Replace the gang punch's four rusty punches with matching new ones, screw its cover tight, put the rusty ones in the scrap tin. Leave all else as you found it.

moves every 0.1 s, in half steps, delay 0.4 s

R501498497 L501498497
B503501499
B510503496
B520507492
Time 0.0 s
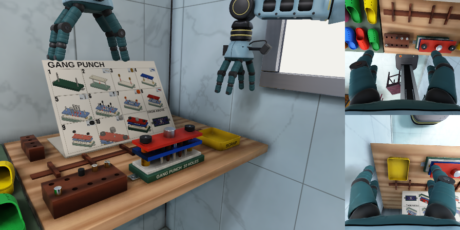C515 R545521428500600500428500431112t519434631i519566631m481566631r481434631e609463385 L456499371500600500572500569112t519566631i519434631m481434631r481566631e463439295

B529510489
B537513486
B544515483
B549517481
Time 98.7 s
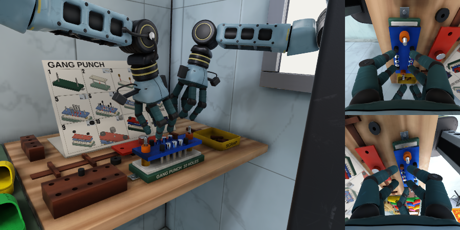C515 R503539410475595482558500418017t519484631i519517631m481517631r481484631e585482386 L486545389520596518434500575027t518521631i519478631m481479631r481521631e431474319

R500540496
R501526497 Lm500498501r500502501
Rt500504500i500495500m500496500r500504500 Lm500497502
R498506501 Lm500496502r500503502
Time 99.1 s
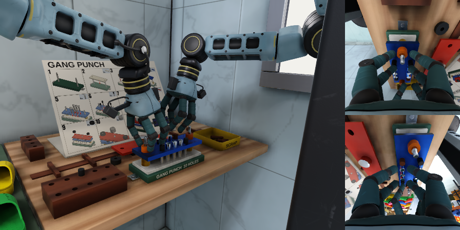C515 R498548407474593476566500425017t519484631i519517631m481517631r481484631e580484386 L485551388520596517434500575027t518521631i519478631m481480630r481520630e432475318

Rt500502500i500495500m500496500r500504500
R500504500t500498500i500495500m500496500r500504500 Lm500495503
Ri500495500m500496500r500504500 Lr500504503
Ri500495500m500496500r500504500 Lm500494503
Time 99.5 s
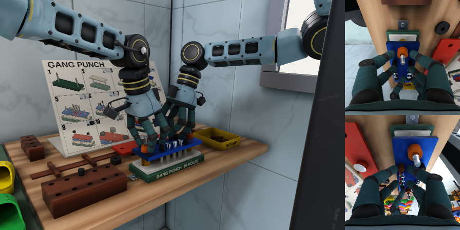C515 R498551406474594476566500425014t519485631i519516631m481515631r481485631e579484385 L485551388520596518434500575027t518521631i519478631m481481630r481520630e432475318

Ri500495500m500496500r500504500 Lr500505503
Ri500494500m500496500r500504500 Lm500493502r500505502
Ri500499499m500496500r500504500 L499514498m500492502
Ri500498499m500499500r500501500 Lr500506502
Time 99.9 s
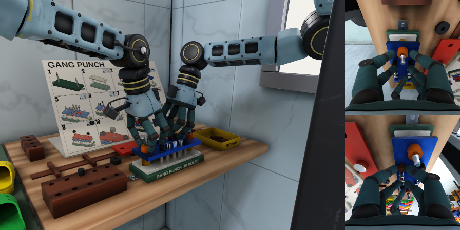C515 R498551406474594477566500425012t519483631i519512631m481510631r481490631e579484385 L485550388520596518434500575027t518521631i519478631m481481631r481520631e432475318

Rt500511496i500483492m500486493r500515493
Rt500521490i500469481m500472481r500528481 Lm500491503r500507502
Rt500526485i500461471m500464471r500536471
R499498503t500525486i500462472m500466472r500534472 Lm500490503r500508502
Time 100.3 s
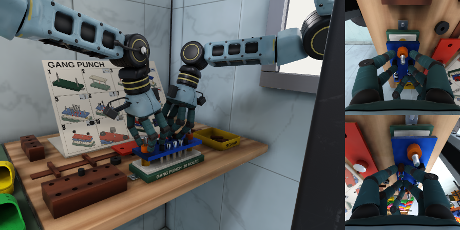C515 R498551406474594477566499425012t519483631i519511631m481507631r481493631e579485385 L485550388520596518434500575027t518521631i519478631m481481631r481520631e432475318

R499490503m500466473 Lm500490502
R499482503 Lr500509502
R500474500 Lm500489502
R500466500 Lr500510502
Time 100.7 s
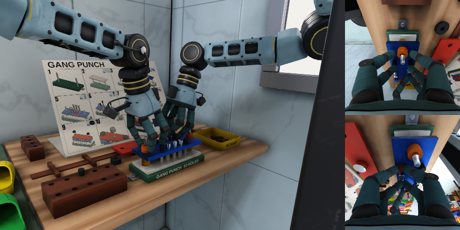C515 R498551406474594476566499425006t519487629i519509630m481505630r481496630e579485385 L485550388520596518434500575027t518521631i519478631m481481631r481520631e432475318

R500454500
R500444500e509496504 Lm500489502r500511502
R501432502e509496504 Lr500512503
R512428509503502498500e516492507 L500506496m500489503
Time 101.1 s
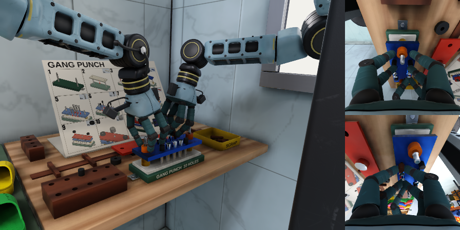C515 R498549406474593476566500425006t519487629i519509630m481505630r481496630e579484386 L485550388520596518434500575027t518521631i519478631m481480631r481519631e432475318

R533426525506508494500 L498496497
R558442545509514488500 L498474497
R581466564512522484500 L495446496m500501500
R598488577512526481500 L478434485500500500500t500495500i500504500m500509498r500492499e457476486
